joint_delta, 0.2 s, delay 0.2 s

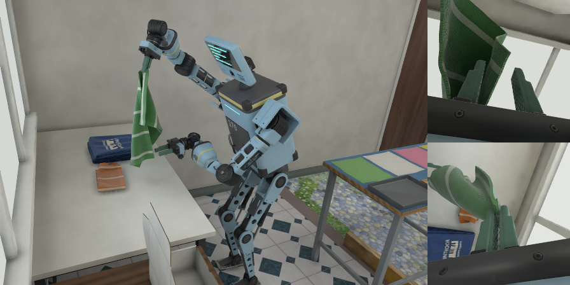R joints 143 5 -66 39 90 -104 95, 588 -68 1412, 38 28 -88, 72 51 48, 4. L joints 58 -3 -72 95 -48 -91 73, 528 -54 989, 98 16 -10, -16 99 -1, 37. Torso joints 458. Base. Camera 986 1505 1769, -40 -82 -40, -91 42 6

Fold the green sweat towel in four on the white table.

R502500497499503501501496 L523503533443526559516500 B500500500
